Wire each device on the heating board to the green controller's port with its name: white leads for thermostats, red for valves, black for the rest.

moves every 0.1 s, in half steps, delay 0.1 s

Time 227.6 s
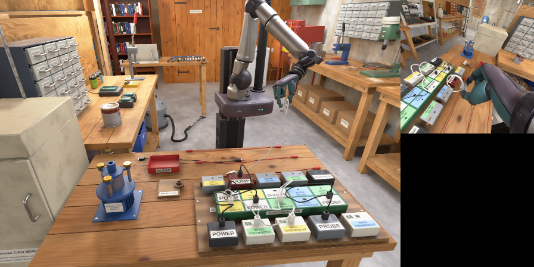C528 R585590478494589455402486485005t516532624i516560625m506545562r490543556l478541551e563497562

R516558375486500499500
R514558374484500498500
R514558374483500500500
R514558374483502500500
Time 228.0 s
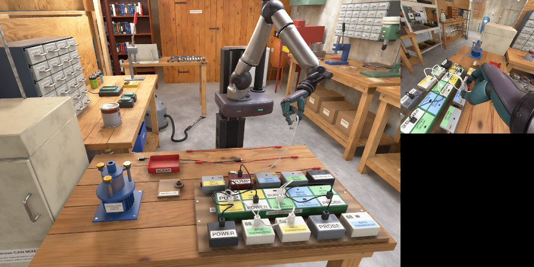C528 R589599457494585447402485487005t516532624i516560625m506545562r490543556l478541551e580503548

R513562376483502500500
R512566378483502500500
R512574384483500500500
R511584392485500500500
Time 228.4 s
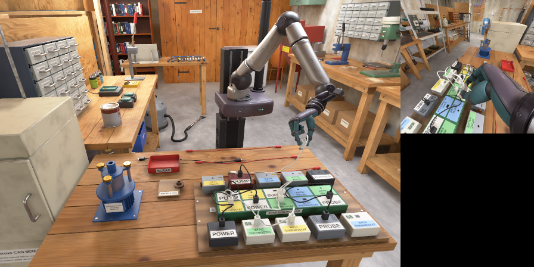C528 R592610435494579439402484490005t516532624i516560625m506545562r490543556l478541551e594514533

R507600408485502500500e585618439
R505612429485502500500e611638471
R502614458487500499500e623648504
R502604479489500500500e608640520
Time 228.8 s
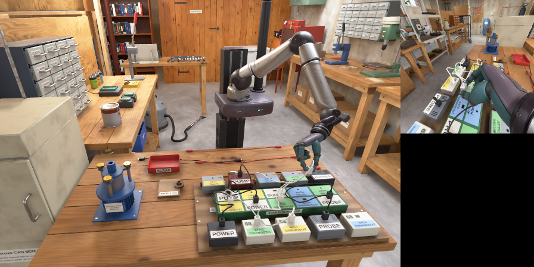C528 R594628420492574433402483492005t516532624i516560625m506545562r490543556l478541551e608533522

R499588493492500499500e580620521
R496572499494500500500e552594514
R496554500e531566508
R497536501e518544503
